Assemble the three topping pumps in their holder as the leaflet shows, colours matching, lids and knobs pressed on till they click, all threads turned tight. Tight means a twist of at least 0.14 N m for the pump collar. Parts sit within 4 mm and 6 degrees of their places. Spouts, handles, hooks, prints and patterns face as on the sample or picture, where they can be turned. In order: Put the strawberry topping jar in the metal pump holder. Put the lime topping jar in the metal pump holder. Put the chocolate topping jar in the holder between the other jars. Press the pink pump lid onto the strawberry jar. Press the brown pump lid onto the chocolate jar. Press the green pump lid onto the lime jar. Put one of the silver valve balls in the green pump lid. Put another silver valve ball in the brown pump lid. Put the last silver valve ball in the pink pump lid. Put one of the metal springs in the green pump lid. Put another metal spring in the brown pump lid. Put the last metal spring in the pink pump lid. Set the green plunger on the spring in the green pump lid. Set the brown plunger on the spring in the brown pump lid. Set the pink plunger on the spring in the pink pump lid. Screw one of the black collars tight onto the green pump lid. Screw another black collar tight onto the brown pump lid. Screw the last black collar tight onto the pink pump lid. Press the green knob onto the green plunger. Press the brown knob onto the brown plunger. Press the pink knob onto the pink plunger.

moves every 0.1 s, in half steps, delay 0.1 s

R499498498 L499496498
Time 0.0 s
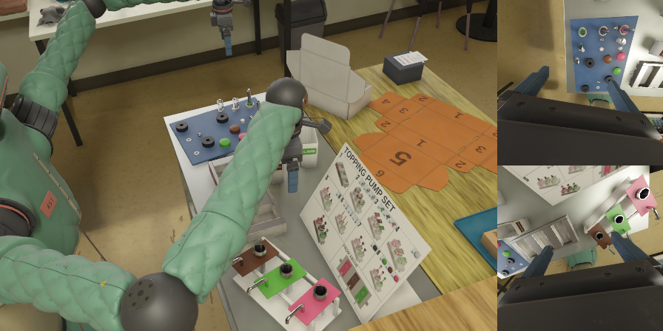C543 R511698454500600500516500401110e453662342 L467703625500600500517500401110e344667652

R502506484500508500500 L511506497500510500500
R510522463500518500460 L533520494500524500466
R518536439500530500460 L558532490500540500500
R524546417500542500460 L580540486500554500500e585486475
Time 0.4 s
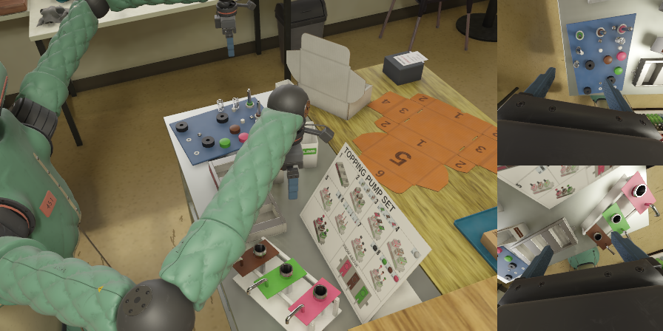C543 R512702450500600500508500400104e453663340 L472706624500600500505500400078e347666652

R527550406500550500460 L592546487501564498500e597484467
R527548404501550498478 L594544487501566498500
R526546408501550498500e475524454 L594544489501566498500
R526546408500550500500 L594546489501566498500
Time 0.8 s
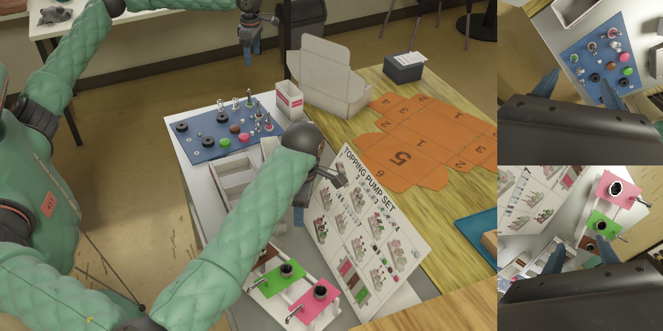C543 R518713430500600500472500404049e447669328 L492716622500600499459499409076e364664646

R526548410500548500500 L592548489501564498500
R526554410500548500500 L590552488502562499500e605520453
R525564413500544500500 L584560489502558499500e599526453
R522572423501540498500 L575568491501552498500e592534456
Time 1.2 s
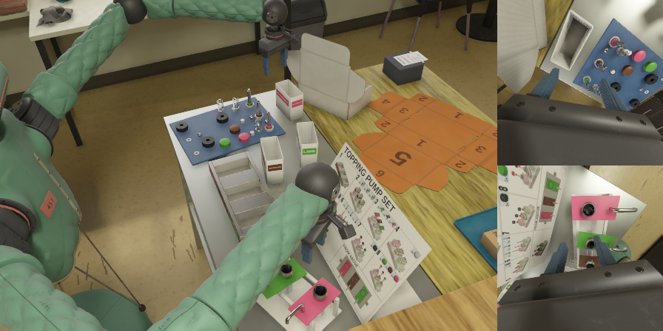C543 R524724411500600500440500420049e441675318 L512728620499600500423500437076e383667639

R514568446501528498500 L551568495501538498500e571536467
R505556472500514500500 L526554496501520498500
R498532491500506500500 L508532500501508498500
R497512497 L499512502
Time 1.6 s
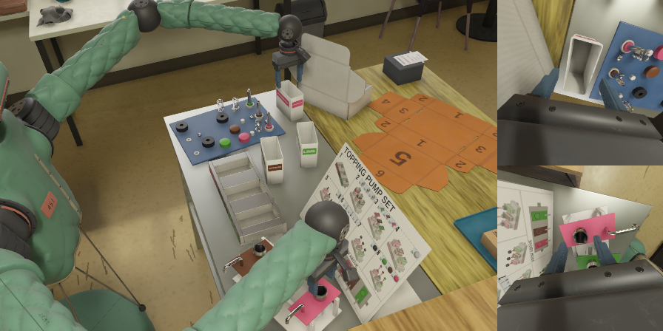C543 R528737402500600500427500431049e437681312 L521741619499600500410500456076e395672634

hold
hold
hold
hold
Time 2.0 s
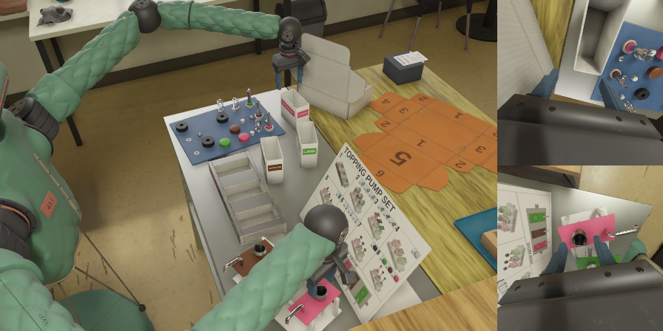C543 R527739401500600500426500432049e437682311 L521742619500600500410500457076e395673633

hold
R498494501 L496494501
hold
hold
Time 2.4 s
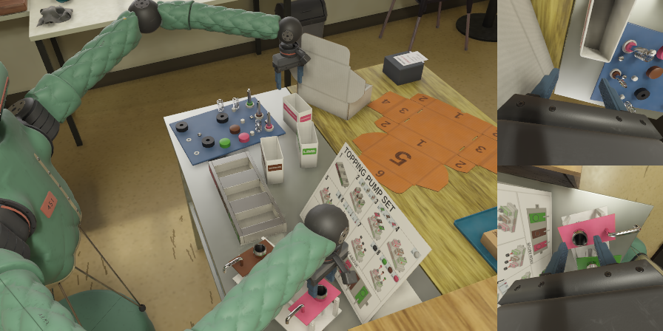C543 R527739401500600500426500432049e437682311 L521742619500600500410500457076e395673634

hold
L499494496
L502482484
L507470467
L511464441e537486468
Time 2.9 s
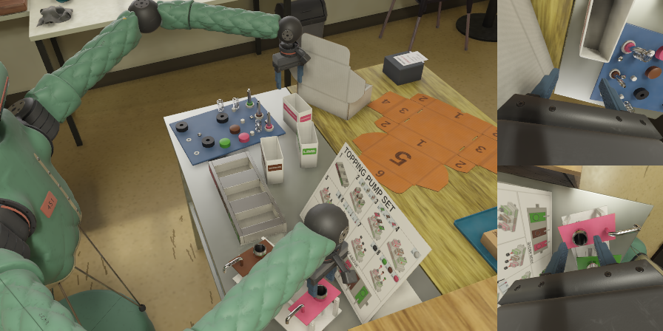C543 R527739402500600500426500432049e437682312 L522741618500600500410500457076e395673633

L516470422e545486462
L518490414e552496460
L516514422e551506464
L511530449
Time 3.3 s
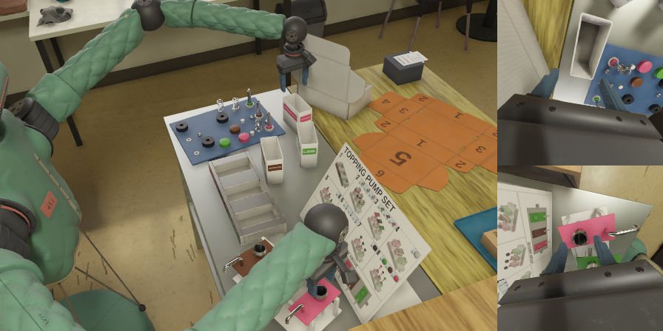C543 R527739401500600500426500432049e437682312 L525736603500600500410500457076e400669628

L505530474
L498520491
hold
L498496501
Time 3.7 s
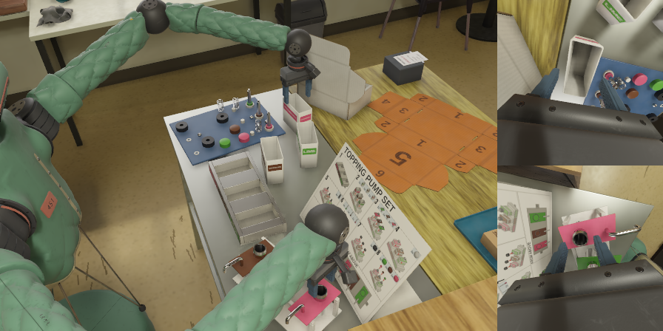C543 R528739402500600500426500432049e437682312 L527742595500600500410500457076e404671626

hold
L498502501
L498522501
L499542502
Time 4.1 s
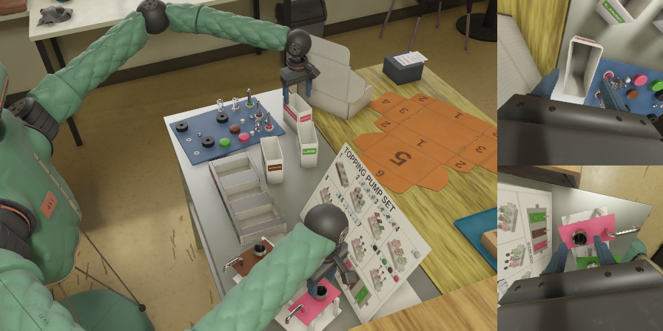C543 R527739401500600500426500432049e437682311 L527743595500600500410500457076e404671626

L499550502e521528489
L498542501e522520487
L496522499e520516489
hold
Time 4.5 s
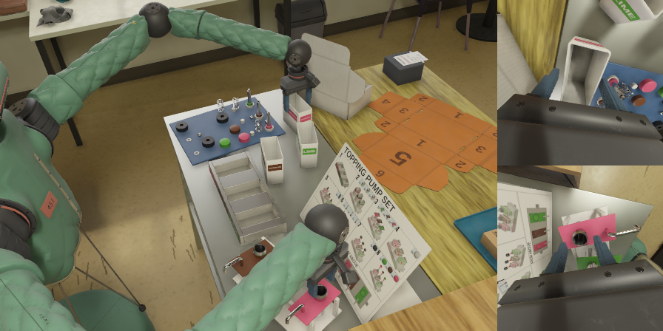C543 R528739401500600500426500432049e437682312 L527752596500600500410500457076e405675626

hold
L498496501500500500478
hold
hold
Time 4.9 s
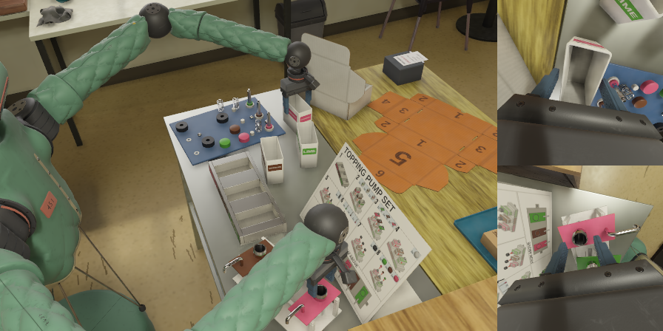C543 R527739401500600500426500432049e437682311 L527753595500600500410500457076e405675626

hold
hold
hold
L498468499
L498436499
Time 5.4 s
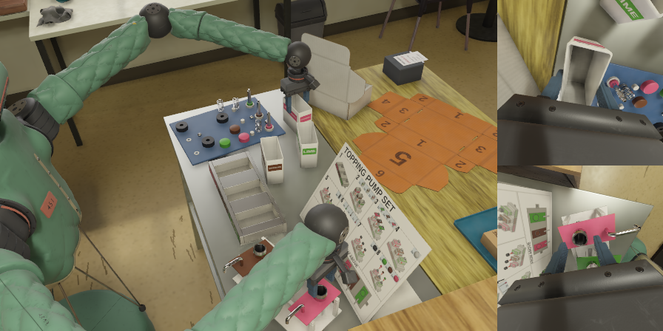C543 R527739401500600500426500432049e437682312 L527753596500600500410500457057e405675626

L496404499e508470484
L491390496500496500500e505462483
L479386478500486500500e500458485
L463400459500474500500e492460490
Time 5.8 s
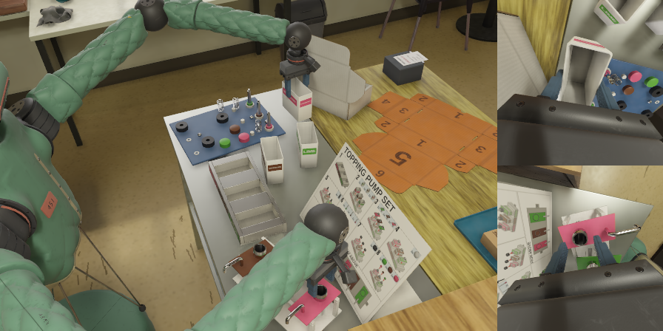C543 R527739401500600500426500432049e437682311 L526733595500600500411500455057e403668626

L447422443500462500500e485462496
L434438429500452500500e482466499
L426454421500446500500e482466499
L423468416498444501500e484470498
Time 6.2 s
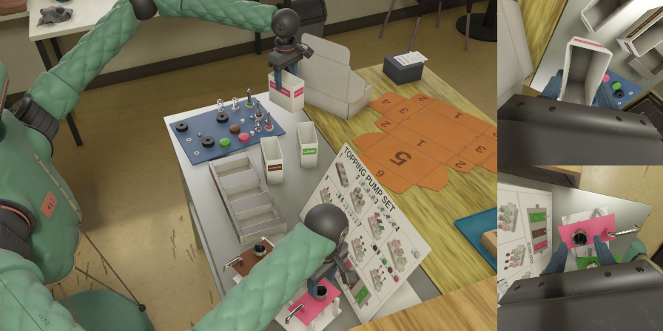C543 R527739401500600500426500432049e437682312 L517719584500600501424501435057e396658627

L423480414498444501500e486474496
L422490411499442502500e489474493
L421500413500442500500e494476492
L421508413500442500500e496478491
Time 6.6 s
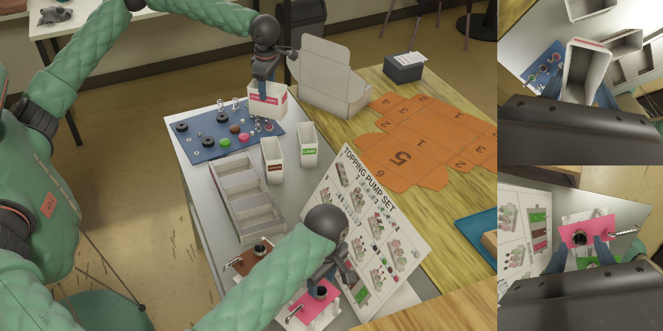C543 R527739401500600500426500432049e437682312 L499715563500600501463500407057e390651628

L423516416498444501500e504480486
L424526418498446501500e508482484
L427538421499446502500e513484483
L431550424500450500500e522490481
